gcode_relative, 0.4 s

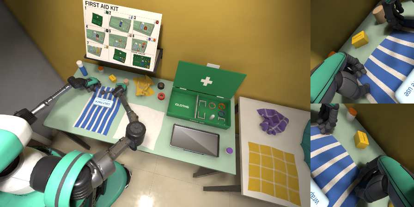R 637 -108 16, 3 2 -100, 94 33 4, 20, tips 14 28 124, 21 63 126, 4 64 126, -12 65 122, -28 67 109. L 635 76 15, 4 -1 -100, -93 35 -4, 22, tips 15 -28 124, 21 -65 125, 4 -64 125, -12 -63 122, -27 -68 109. Base. Camera 65 -458 1019, 48 6 -87, 22 -97 5

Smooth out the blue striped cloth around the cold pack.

T1 G91 G1 X-4.7 Y-1.5 Z-0.2 A0.0 B0.0 C0.0 S4.8
T1 M100 (thumb) -0.5 4.8 -0.1
T1 M100 (index) 0.0 -8.1 -0.3
T1 M100 (middle) 0.0 -6.4 0.0
T1 M100 (ring) 0.0 -5.9 0.1
T1 M100 (little) -0.2 -6.0 0.0
T2 G91 G1 X-4.4 Y1.9 Z0.2 A0.0 B0.0 C0.0 S10.6
T2 M100 (thumb) -0.7 -2.5 0.8
T2 M100 (index) 0.0 6.1 0.1
T2 M100 (middle) 0.0 5.9 0.1
T2 M100 (ring) 0.0 7.1 0.1
T2 M100 (little) 0.0 6.9 0.0
